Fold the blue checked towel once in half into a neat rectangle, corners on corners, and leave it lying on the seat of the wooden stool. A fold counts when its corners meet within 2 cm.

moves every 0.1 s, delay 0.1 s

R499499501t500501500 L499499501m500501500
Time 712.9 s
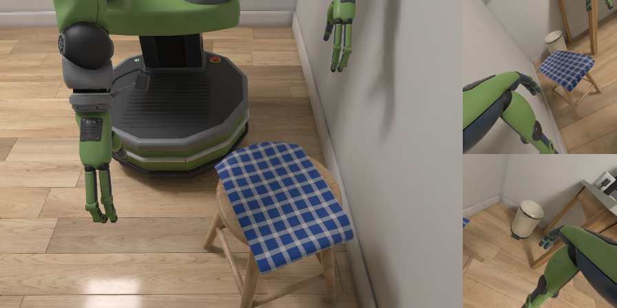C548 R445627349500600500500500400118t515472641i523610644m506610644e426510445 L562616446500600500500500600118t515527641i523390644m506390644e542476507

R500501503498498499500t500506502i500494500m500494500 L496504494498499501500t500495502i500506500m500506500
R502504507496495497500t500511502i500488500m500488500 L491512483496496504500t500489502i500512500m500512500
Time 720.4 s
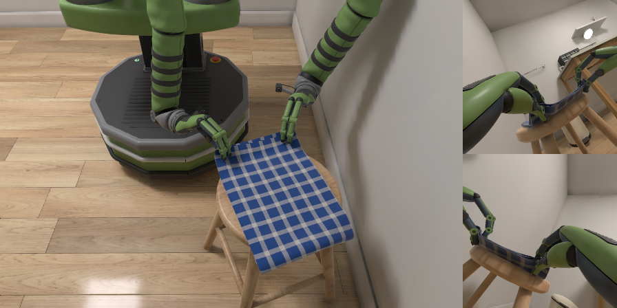C548 R494657393560537429524407471003t515535647i523554643m506553642e458569455 L534657408473550418516587547004t515466647i523448642m506447642e579562459

R497492508502500502500i497477489 L496492508503500499500i496524488m499512495
R494483515505500504500i498476488 L494483515507500498500t504462492i499526488m500513495
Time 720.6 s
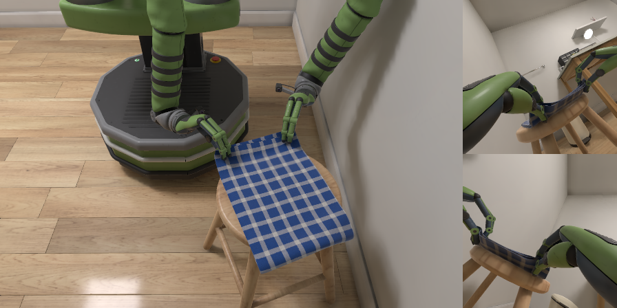C548 R494657393560537429524407471003t514535647i521554643m505552642e458569455 L534657408472550418516587547003t514465646i519447643m506448642e579562459

R493473522509500507500t503539491e509452513 L491473522511500497500t504461492i497526488
R491465525511500509500t503539490i491478490m500486494 L489465526513499496500t503460491i494526488m500514494
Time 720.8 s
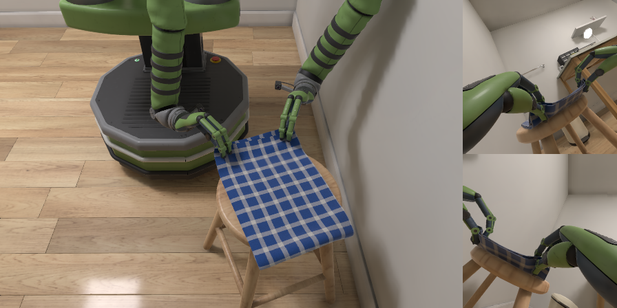C548 R493656395560540430526408470001t515537647i528551643m505553643e459566455 L533656410473552419516585549002t515465646i523448643m506448643e579559459

R491461525513501509500t504539489m500484493 L490462525515498498500i497527487
R491461522514501509500 L491461522515497500500
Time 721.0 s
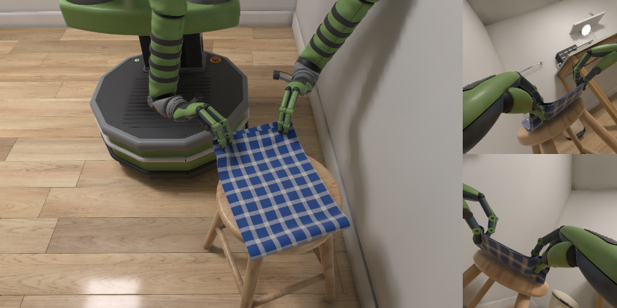C548 R492652399558546433529411465000t514539647i530548642m506554643e460558458 L532651413474558423518582555002t515465647i522448644m507449643e578551459

R493465516513501507500t505538489i488480490m499482493 L494465517514496502500
R494471511512501506500t505539489 L495471512512496503500
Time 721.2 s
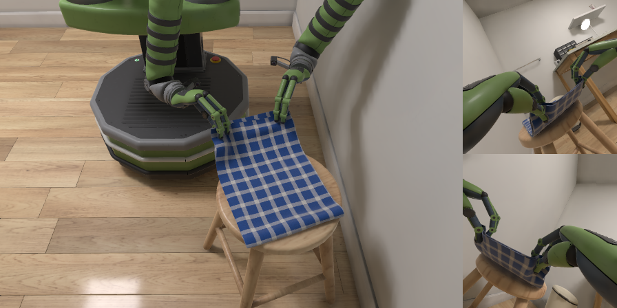C548 R491646403555554436533416458000t514540646i530548643m506554644e460546460 L530646417475564427517577562002t516466647i524449644m507449643e577541461

R495481506i488480490m500481492 L497481508508497503500
Rt505539489i489479489
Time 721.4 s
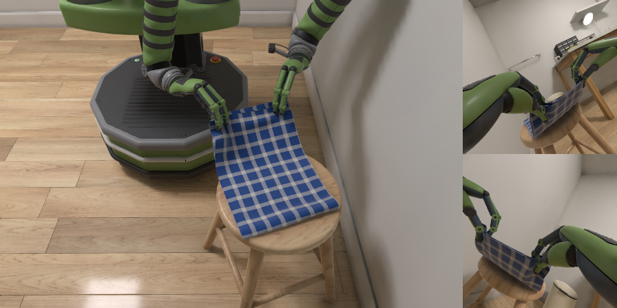C548 R490641406553560440536420452000t513540646i529548643m505554645e459537462 L529641420476569432515572568002t516466647i524449644m507449643e575533462

R497496501
R497498500m498481491 L501498501
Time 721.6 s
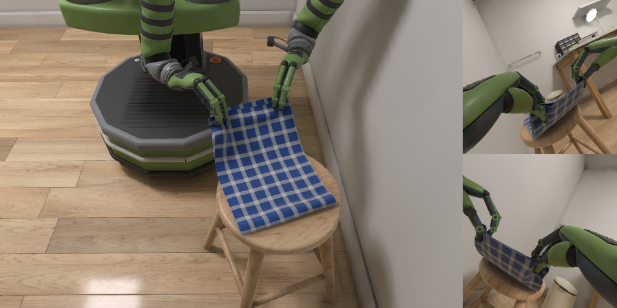C548 R490639406552563442537422449000t514540646i529548643m507554645e458533463 L529639421476571434512570570002t516466647i524449644m507449643e574529463

Rt506539489i492476487
hold
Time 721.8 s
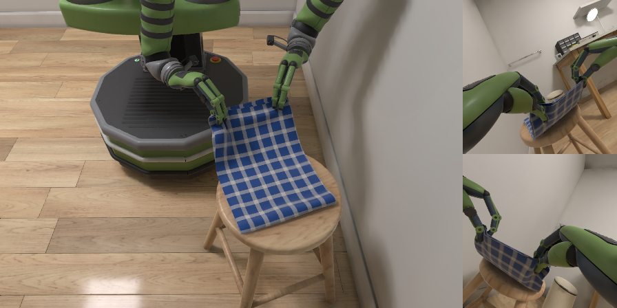C548 R490639407552563442537422449000t512541646i525549644m507554645e458532463 L528639421475571434512570571002t516466647i524449644m507449643e574529463

R496499499500501500500
hold
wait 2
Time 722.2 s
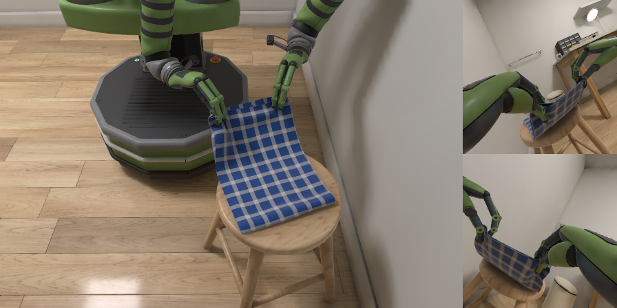C548 R490639407552563442537422449000t511541646i523549644m506554645e458532463 L528639421475571434512570571002t516466647i524449644m507449643e574529463

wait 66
Lm498514493
hold
R499497492502501501500 L505496493502498501500
R503493482506502501500 L508493483505496504500
